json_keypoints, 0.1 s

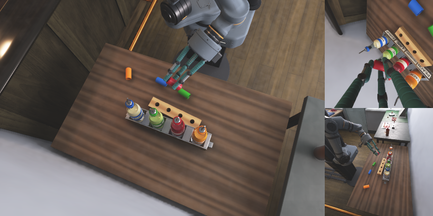R 489 -7 260, 72 -43 -54, -61 -1 -80, 33. Camera 784 140 984, -25 -19 -95, -38 92 -8
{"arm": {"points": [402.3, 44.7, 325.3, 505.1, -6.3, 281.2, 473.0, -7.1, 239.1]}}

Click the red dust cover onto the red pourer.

{"arm": {"points": [423.4, 65.7, 338.8, 530.3, 15.5, 308.6, 507.2, 4.3, 275.2]}}
